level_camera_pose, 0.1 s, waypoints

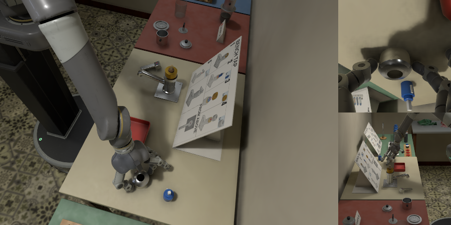R -41 758 211, 24 94 -25, 76 -2 65, 63, tips 0 -44 175, 30 98 175, 0 43 178, -30 98 175. Camera 786, 7 84 54, 100 -8 0
R490690303524594475576498565063t500500500i500500500m500500500r500500500

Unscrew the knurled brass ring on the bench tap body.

R490689303524594475576498565076t500493500i500526483m500505500r500526483
